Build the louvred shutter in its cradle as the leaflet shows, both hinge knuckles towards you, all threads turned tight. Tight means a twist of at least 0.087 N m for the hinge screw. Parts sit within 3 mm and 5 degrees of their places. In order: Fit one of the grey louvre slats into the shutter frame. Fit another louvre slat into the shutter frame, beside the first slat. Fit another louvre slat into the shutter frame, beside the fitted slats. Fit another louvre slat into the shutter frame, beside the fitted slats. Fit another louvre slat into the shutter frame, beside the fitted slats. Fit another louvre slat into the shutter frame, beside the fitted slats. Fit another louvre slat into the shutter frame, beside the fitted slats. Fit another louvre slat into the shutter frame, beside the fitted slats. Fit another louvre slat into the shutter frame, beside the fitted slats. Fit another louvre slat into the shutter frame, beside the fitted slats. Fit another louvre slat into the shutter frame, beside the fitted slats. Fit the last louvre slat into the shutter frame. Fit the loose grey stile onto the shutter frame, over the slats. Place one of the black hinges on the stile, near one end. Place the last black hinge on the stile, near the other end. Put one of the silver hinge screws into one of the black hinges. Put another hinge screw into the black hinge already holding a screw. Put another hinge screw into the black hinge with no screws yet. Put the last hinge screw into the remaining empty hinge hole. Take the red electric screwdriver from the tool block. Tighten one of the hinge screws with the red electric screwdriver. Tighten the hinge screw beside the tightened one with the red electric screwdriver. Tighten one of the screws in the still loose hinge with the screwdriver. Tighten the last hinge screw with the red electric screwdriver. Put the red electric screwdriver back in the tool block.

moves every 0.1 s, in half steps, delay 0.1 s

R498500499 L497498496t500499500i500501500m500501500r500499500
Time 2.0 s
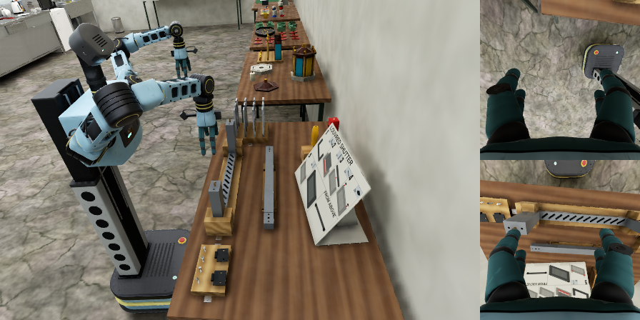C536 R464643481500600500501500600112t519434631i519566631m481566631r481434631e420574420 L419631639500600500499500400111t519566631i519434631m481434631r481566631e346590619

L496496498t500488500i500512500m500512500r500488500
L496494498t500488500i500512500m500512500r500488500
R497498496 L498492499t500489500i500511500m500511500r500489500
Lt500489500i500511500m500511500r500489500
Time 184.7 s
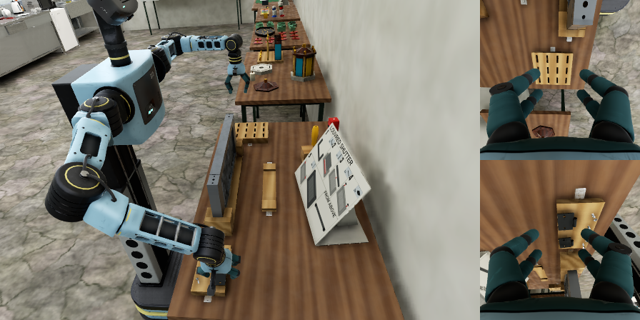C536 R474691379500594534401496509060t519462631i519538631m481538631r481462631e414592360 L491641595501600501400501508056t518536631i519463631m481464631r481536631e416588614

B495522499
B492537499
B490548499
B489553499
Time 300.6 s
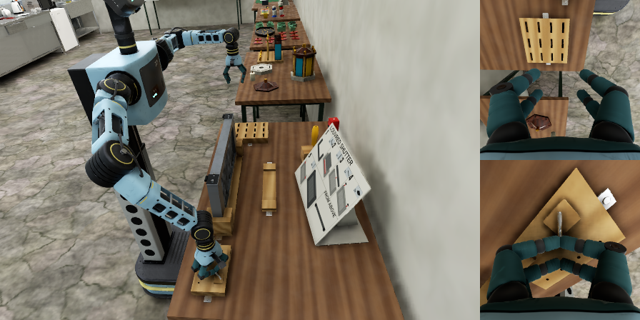C536 R463717396501600499423500436000t519495608i519506608m481506608r481494609e415602397 L487641628501600501400501509056t518536631i519463631m481464631r481536631e412589648

Rt500499500i500500499m500499500r500500499
Rt500497500i500502500m500502500r500498500
Rt500495500i500504500m500504500r500496500
Rt500492500i500509501m500508500r500492500
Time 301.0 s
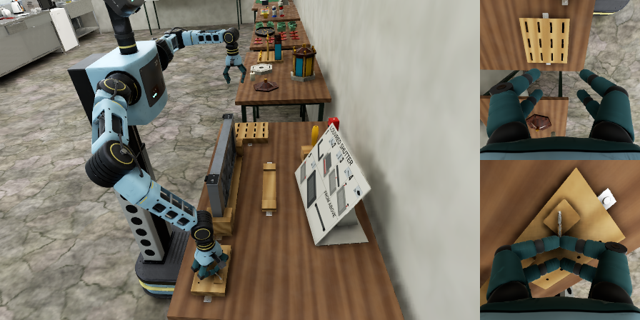C536 R463717396501600499423500436000t519493608i519507608m481507609r481492609e415602397 L487641628501600501400501509056t518536631i519463631m481464631r481536631e412589648

Rt500493501m500507500
hold
Ri500503500m500503500
Rt500499500
hold
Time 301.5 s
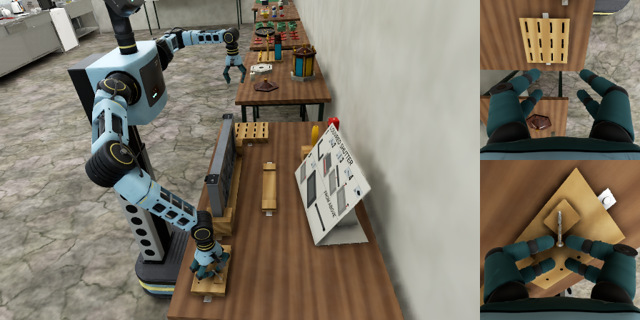C536 R463717396501600499423500436015t519485609i519515609m481515609r481485609e415602397 L487641628501600501400501509056t518536631i519463631m481464631r481536631e412589648

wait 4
R498490499
R497470501
R498454499505500504500
R497448501514500511500
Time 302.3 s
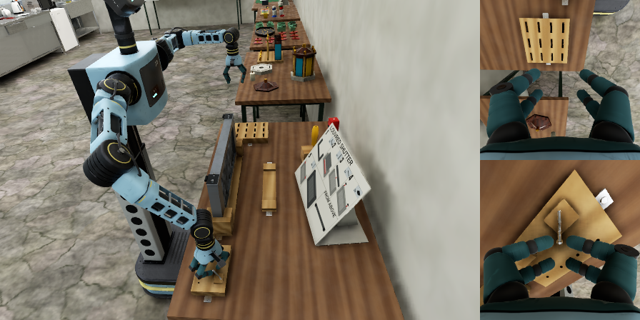C536 R463715396501600499423500436015t519485609i519515609m481516609r481485609e414601396 L487641628501600501400501509056t518536631i519463631m481464631r481536631e412589648

R497450501524500520500
R499450502528500525500
R499452502530500525500
R499454502529500523500
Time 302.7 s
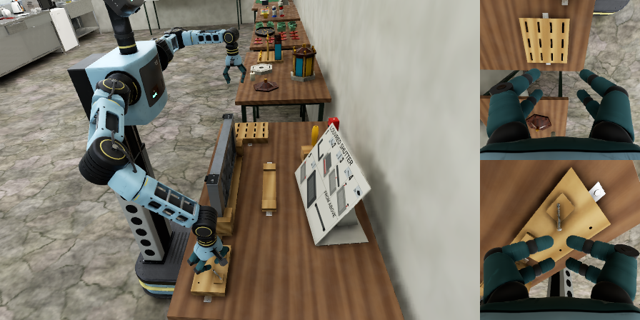C536 R462706396490599511423499436015t519485609i519516609m481516609r481485609e413599395 L487641628501600501400501509056t518536631i519463631m481464631r481536631e412589648

R497462501523500518500
R499476502514500511500
hold
hold
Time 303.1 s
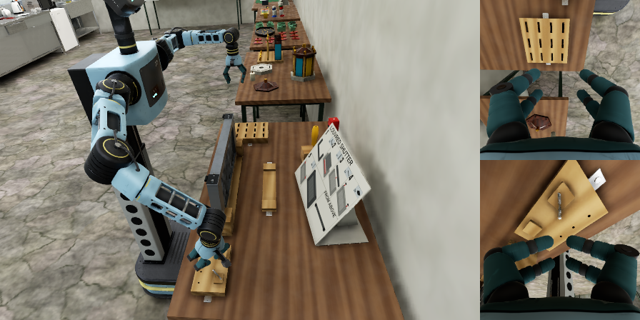C536 R462700397480595523423500436015t519485609i519516609m481516609r481485609e415599396 L487641628501600501400501509056t518536631i519463631m481464631r481536631e412589648

hold
hold
Rt500494508i500506508m500506508r500494508
Rt500480519i500521519m500521519r500479519
R497500501t500463521i500539522m500539522r500461522
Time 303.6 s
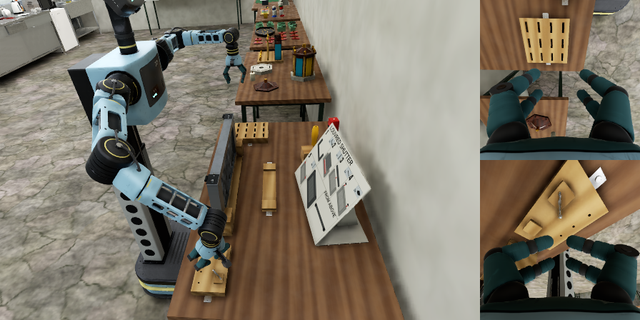C536 R462700397480595524423500436017t519483611i519517610m481517611r481484610e416599396 L487641628501600501400501509056t518536631i519463631m481464631r481536631e412589648

Rt500459513i500540515m500540515r500460515
Ri500532505m500532505r500467505
hold
Rt500494499i500508499
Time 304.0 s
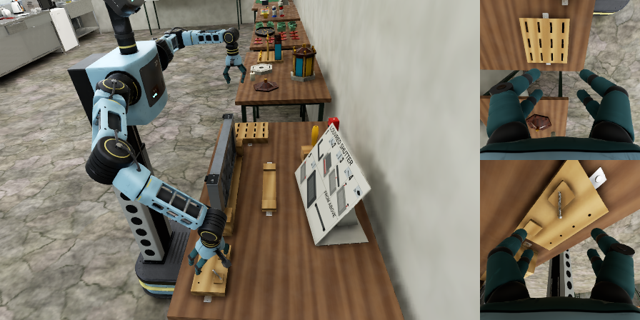C536 R462700397480595524423500436102t519440632i519558632m481558632r481442632e416599396 L487641628501600501400501509056t518536631i519463631m481464631r481536631e412589648

Rm500503499
Rt500504500i500494500m500495500r500505500
R498502499t500512500i500488500m500489500r500512500
R498504499t500512500m500489500
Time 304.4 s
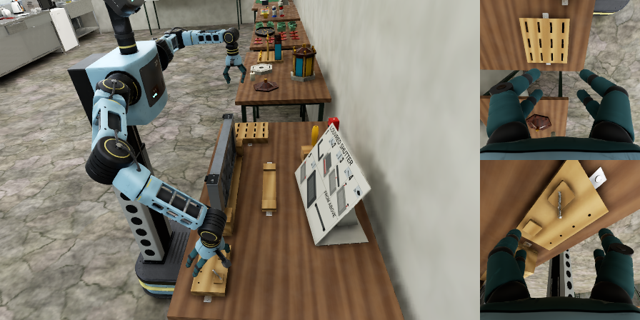C536 R462700397480595524423500436109t519437631i519562632m481563632r481437632e416599396 L487641628501600501400501509056t518536631i519463631m481464631r481536631e412589648

R498508499t500511499i500490499m500490499r500510499
R500508500t500511499i500489499m500490499r500510499
R500508500t500512500i500489500m500490500r500511500
R500506500t500513500i500488500m500489500r500512500
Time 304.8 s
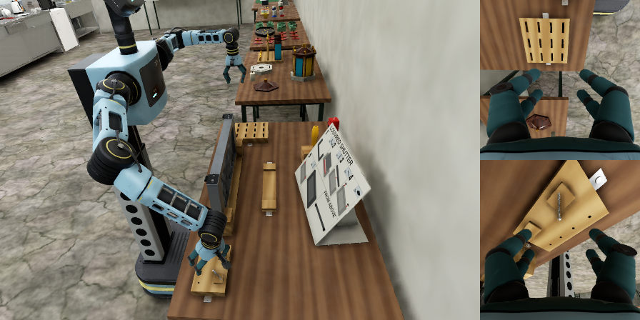C536 R462701396480595524423500436079t519453631i519549631m481549631r481450631e416600397 L487641628501600501400501509056t518536631i519463631m481464631r481536631e412589648

R500508500t500513500i500488500m500488500r500512500
R498508499t500512500i500488500m500489500r500512500
R498508499t500512500i500488500m500489500r500512500
R498508499t500512500i500488500m500488500r500512500
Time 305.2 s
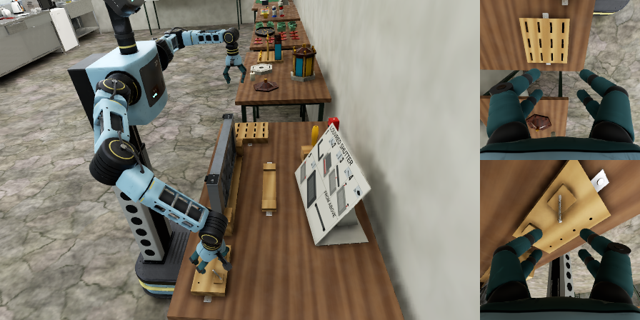C536 R463703396480595524423500436050t519469631i519535631m481537631r481464631e417600397 L487641628501600501400501509056t518536631i519463631m481464631r481536631e412589648

R500508500t500511500i500488500m500488500r500512500
R500508500t500505500i500488500m500488500r500512500
R501508498t500504500i500495500m500494500r500506500
R501508498i500495500m500494500r500506500
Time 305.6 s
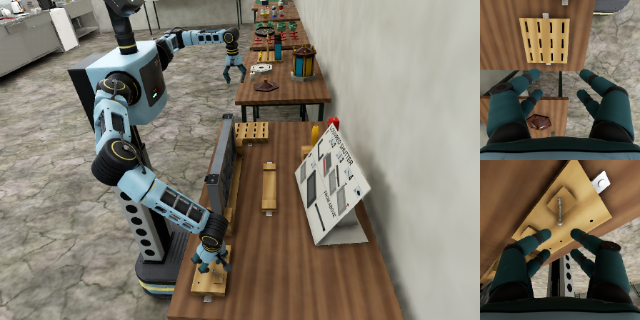C536 R463704396480595524423500436025t519480631i519522631m481523631r481478631e418601398 L487641628501600501400501509056t518536631i519463631m481464631r481536631e412589648

R500506500t500503500i500496499m500496499r500504499
R498506499t500505498i500491497m500491497r500509497
R498508499t500499500i500499500m500498500r500501500
R498508499t500498501
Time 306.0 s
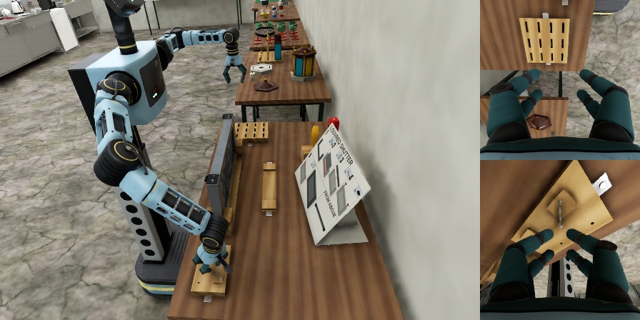C536 R463706396480595524423500436015t519484630i519515630m481516630r481484630e419602398 L487641628501600501400501509056t518536631i519463631m481464631r481536631e412589648

R500508500
R500508500
R500508500
R499508497
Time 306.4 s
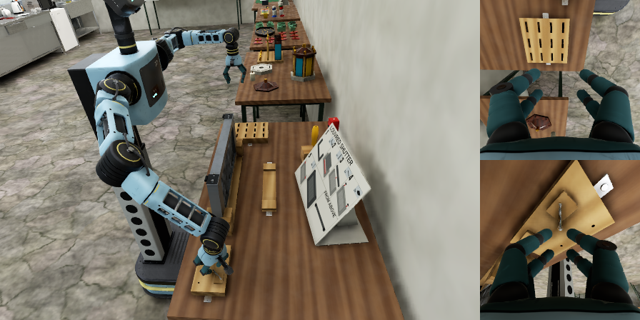C536 R463707396480595524423500436020t519481631i519518631m481518631r481482631e420603399 L487641628501600501400501509056t518536631i519463631m481464631r481536631e412589648

R498508499
R498508499
R498508499
R498508499
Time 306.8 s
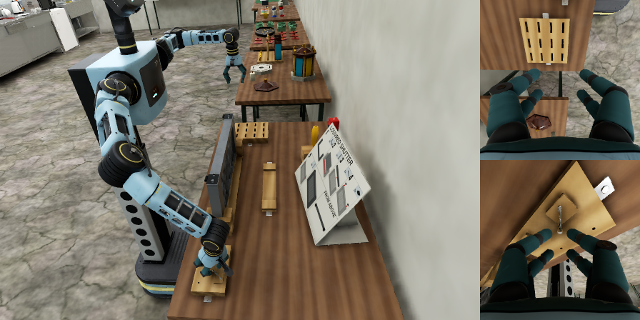C536 R463709396480595524423500436020t519481632i519518631m481518631r481482631e421604399 L487641628501600501400501509056t518536631i519463631m481464631r481536631e412589648

R500510500
R499510502
R500510500
R498508499
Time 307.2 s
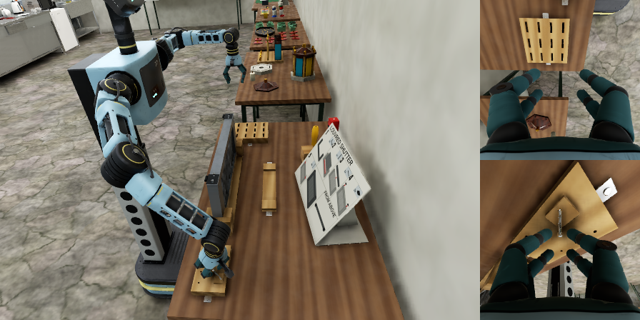C536 R463711396480595524423500436020t519481632i519518631m481518631r481482631e422606400 L487641628501600501400501509056t518536631i519463631m481464631r481536631e412589648

hold
R497502501
hold
R497500501
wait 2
R497502501t500506500i500495500m500495500r500505500
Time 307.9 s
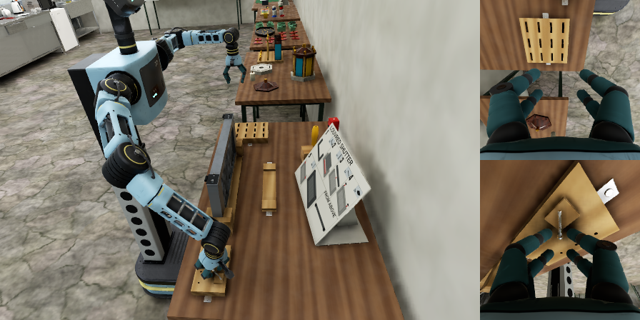C536 R463712396480595524423500436020t519481632i519518631m481518631r481482631e422606400 L487641628501600501400501509056t518536631i519463631m481464631r481536631e412589648

hold
R496502500t500506500i500495500m500495500r500505500
Rt500506500i500495500m500495500r500505500
Rt500506500i500495500m500495500r500505500
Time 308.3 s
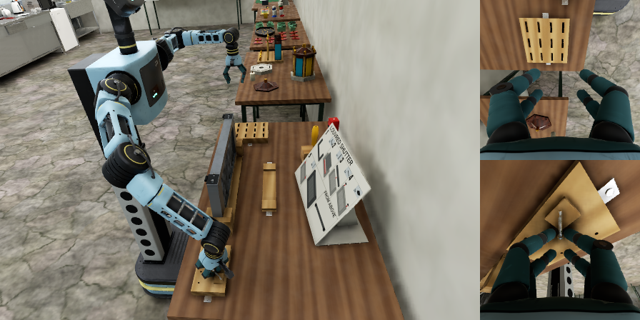C536 R463712396480595524423500436008t519488632i519512631m481513631r481487631e422606400 L487641628501600500400501509056t518536631i519463631m481464631r481536631e412589648

Rt500506500i500495500m500495500r500505500
Rt500506499i500495500m500495500r500505500
Rt500502499i500499500m500495500r500505500
Rt500502499i500498499m500499499r500501499
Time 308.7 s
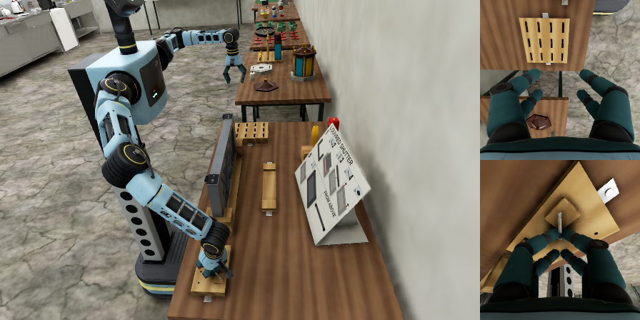C536 R463712396480595524423500436001t518492632i519509632m481508631r481492631e422606400 L487641628501600500400501509056t518536631i519463631m481464631r481536631e412589648

hold
Rm500500499
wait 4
R498494499
R498486499
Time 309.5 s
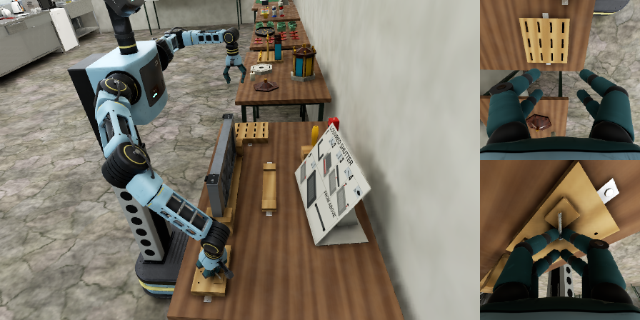C536 R463712396480595524423500436001t518492632i519509631m481508631r481492630e422606400 L487641628501600500400501509056t518536631i519463631m481464631r481536631e412589648

R501480498
R502476496
R503476493
R507476490
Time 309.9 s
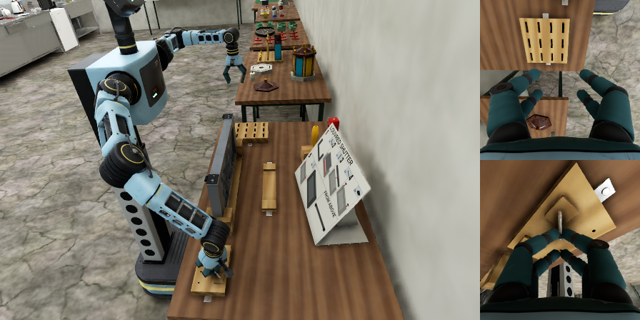C536 R463709395480595524423500436001t518492631i519510631m481508631r481492630e421605399 L487641628501600501400501509056t518536631i519463631m481464631r481536631e412589648

R508480488
R511482487
R511484486
R512486484
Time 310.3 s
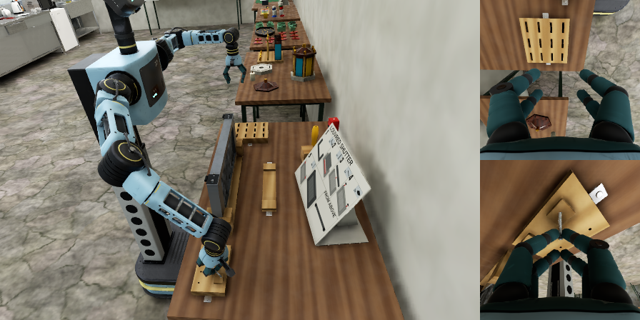C536 R465706393480595524423500436001t518492631i519510631m481508631r481492630e421604399 L487641628501600501400501509056t518536631i519463631m481464631r481536631e412589648

R512490484
R511492486
R507490490
R503488495
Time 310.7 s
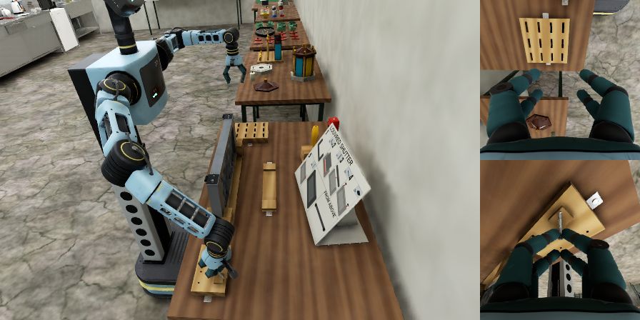C536 R467704391480595524423500436001t518492631i519510631m481508631r481492630e423604400 L487641628501600501400501509056t518536631i519463631m481464631r481536631e412589648

R500490500
hold
R498496499
R498498499
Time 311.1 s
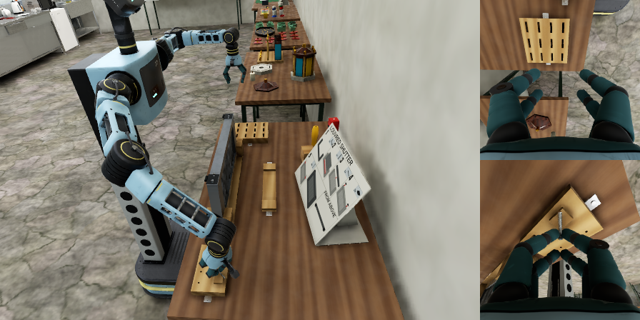C536 R468703390480595524423500436001t518492631i519510631m481508631r481492630e422603400 L487641628501600501400501509056t518536631i519463631m481464631r481536631e412589648

hold
hold
R498500508506512501500
R499500515510526503500
